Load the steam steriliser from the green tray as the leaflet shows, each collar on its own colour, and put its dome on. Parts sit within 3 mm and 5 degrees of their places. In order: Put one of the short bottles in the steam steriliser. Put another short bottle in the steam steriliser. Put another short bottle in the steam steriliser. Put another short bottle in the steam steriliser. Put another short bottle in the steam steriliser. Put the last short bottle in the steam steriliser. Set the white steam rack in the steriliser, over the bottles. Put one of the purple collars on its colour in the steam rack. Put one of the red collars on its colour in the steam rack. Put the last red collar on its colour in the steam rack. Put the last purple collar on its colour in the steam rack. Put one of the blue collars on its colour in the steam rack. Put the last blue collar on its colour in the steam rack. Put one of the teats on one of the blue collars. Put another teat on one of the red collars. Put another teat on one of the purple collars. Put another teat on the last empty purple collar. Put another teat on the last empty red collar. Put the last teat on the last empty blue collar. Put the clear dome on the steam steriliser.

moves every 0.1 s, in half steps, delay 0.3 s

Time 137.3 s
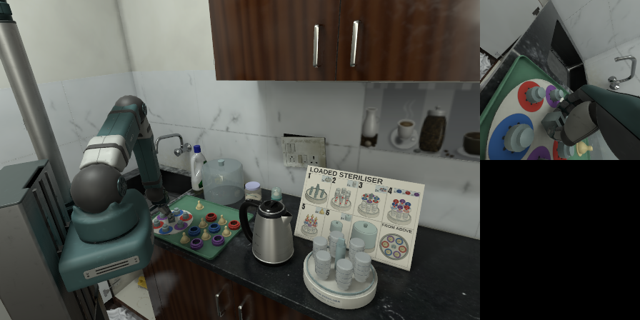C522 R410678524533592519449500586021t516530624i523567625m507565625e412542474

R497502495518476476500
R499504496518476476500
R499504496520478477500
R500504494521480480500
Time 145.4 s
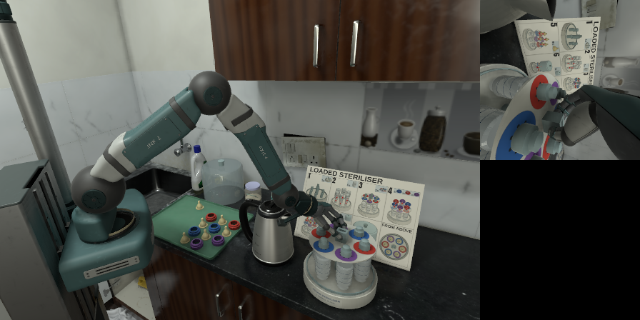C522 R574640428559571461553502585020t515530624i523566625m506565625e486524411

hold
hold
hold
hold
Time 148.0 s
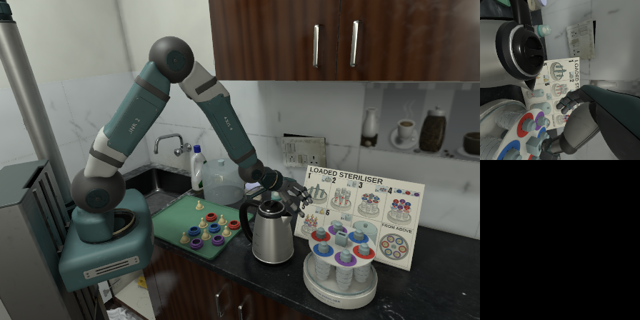C522 R544621444559575472543500590062t515509624i523585625m506585626e462501414

R403500553506490515500
R403504553506490515500
R404510551506488515500
R402514550506488515500
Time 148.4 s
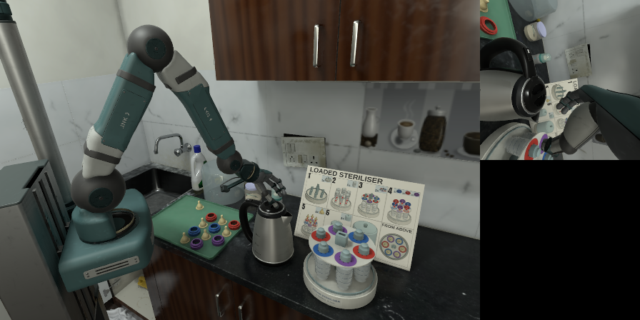C522 R524619454555581480536498593062t515509624i523585625m506585626e452496415

R402522548506488515500
R404528544506488515500
R404536542503488516500
R405544541503488516500
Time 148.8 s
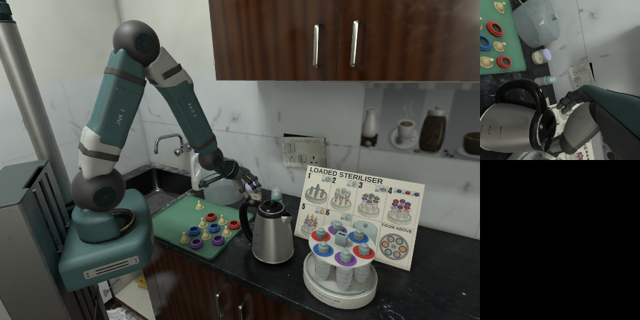C522 R504621464548587488529498596062t515509624i523585625m506585626e446494419

R406550537502488513500
R407556533502488513500
R411562528502488513500
R414568525501488511500
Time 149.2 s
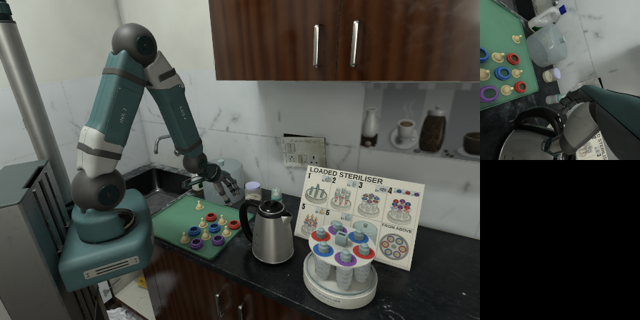C522 R485629472540591493521498598062t515509624i523585625m506585626e444497427

R418574520499486510500
R421578516499486508500
R427582512499488508500
R432584507500488506500
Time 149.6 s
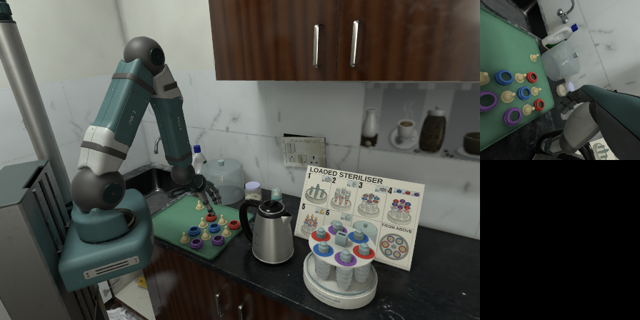C522 R467642477533594497512499599062t515509624i523586625m506585626e445506442

R442578502501488504500
R452568499501490503500
R467552498499492502500
R479536500
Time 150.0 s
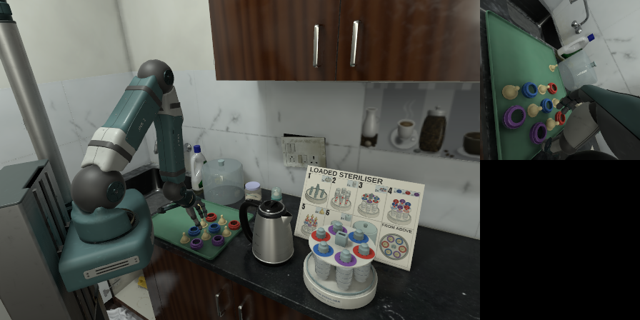C522 R452662479529596499502500600062t515509624i523586625m506585626e444522459

R489518501
R496506501
hold
hold
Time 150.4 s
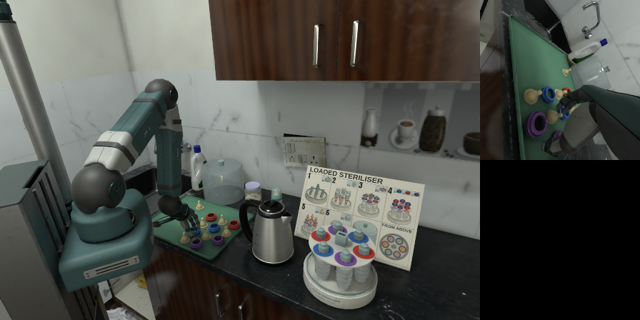C522 R447670479528596500498501600062t515509624i523586625m506585626e442531465

hold
R498512499500500500500
R498526499
R499540497
R498548499t500506500i500495500m500495500
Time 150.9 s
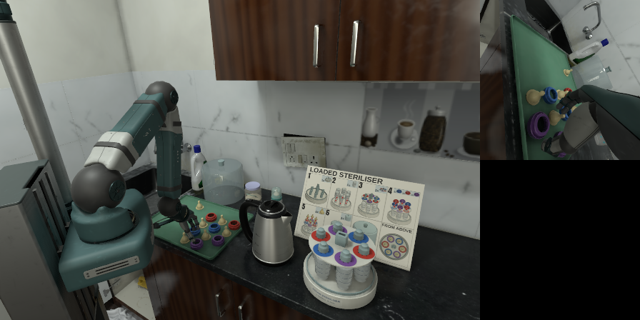C522 R447670479528596500498500600062t515509624i523586625m506585626e442532465

R500544500
R500534500i500495500m500495500
Rt500504500i500495500m500495500
R499506497t501499500i500495500m500498500
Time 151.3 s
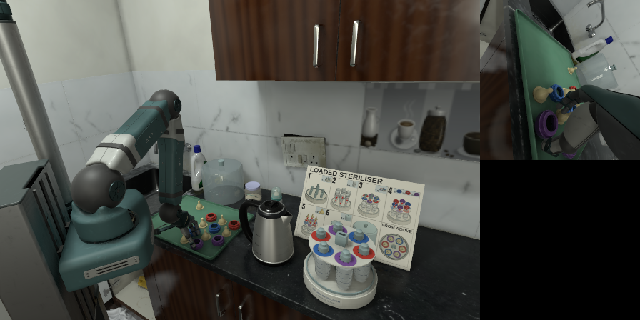C522 R447679479527596500498500600057t515511624i523583625m506583626e444542469

R499502497i500495500m500500499
R499502497500500500500t502502500i500499500m500498499
Rt502507500i500498500m500496499
Rt502511499i500496499m500494499
